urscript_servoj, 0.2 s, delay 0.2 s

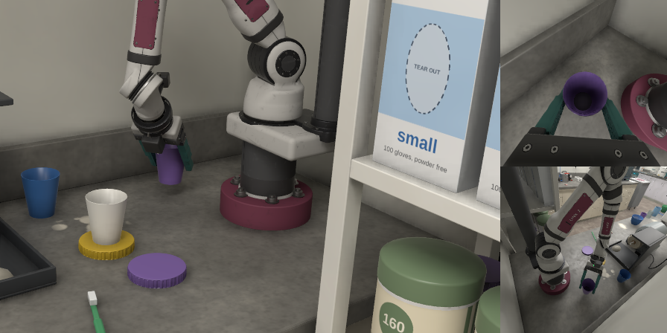R joints 13 32 142 -60 53 -20, 110 -153 70, -52 -40 -75, -60 80 0, 57. Camera 859 964 552, -61 -72 -34, -78 63 6
servoj([0.2332, 0.5591, 2.4773, -1.0433, 0.9215, -0.3566])
rq_move(72)

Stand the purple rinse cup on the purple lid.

servoj([0.2325, 0.4954, 2.4829, -1.0193, 0.9776, -0.4302])
rq_move(74)
